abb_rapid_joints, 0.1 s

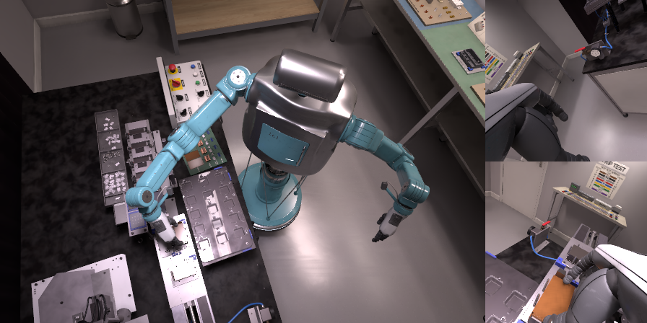R joints 73 19 -30 45 72 -85 -31, 620 -189 464, -23 21 -95, 69 73 0, 35, tips 15 12 125, 15 80 126, 6 44 71. L joints -30 38 65 138 70 -91 -1, 265 465 464, 0 0 -100, -100 -1 0, 39, tips 15 -10 124, 15 -84 125, 6 -44 74. Torso joints 359. Base. Camera 798 84 1634, -42 -15 -89, -45 89 6
T_ROB_R: MoveAbsJ [72.6,19.4,-30.0,44.8,72.0,-85.5,-31.3], vmax, fine, tool0;
T_ROB_R: g_MoveTo 34.8;
T_ROB_R: Set_thumb [14.9,12.4,124.7];
T_ROB_R: Set_index [15.3,80.4,125.5];
T_ROB_R: Set_middle [6.5,44.1,70.7];
T_ROB_L: MoveAbsJ [-29.9,38.4,64.6,137.7,70.2,-91.1,-0.5], vmax, fine, tool0;
T_ROB_L: g_MoveTo 39.0;
T_ROB_L: Set_thumb [15.1,-9.8,124.1];
T_ROB_L: Set_index [14.8,-84.0,125.3];
T_ROB_L: Set_middle [6.1,-43.8,74.1];
Set_torso [359.4];
Set_base [0.0,0.0,0.0];

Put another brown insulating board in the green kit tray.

T_ROB_R: MoveAbsJ [72.5,19.4,-30.0,44.8,71.9,-85.4,-31.3], vmax, fine, tool0;
T_ROB_R: g_MoveTo 19.6;
T_ROB_R: Set_thumb [15.4,19.9,123.7];
T_ROB_R: Set_index [15.9,71.8,124.5];
T_ROB_R: Set_middle [6.5,44.1,66.7];
T_ROB_L: g_MoveTo 39.2;
T_ROB_L: Set_thumb [14.4,-9.3,124.1];
T_ROB_L: Set_index [14.9,-83.4,125.3];
T_ROB_L: Set_middle [6.1,-43.8,74.2];
Set_base [-0.1,-0.1,0.0];
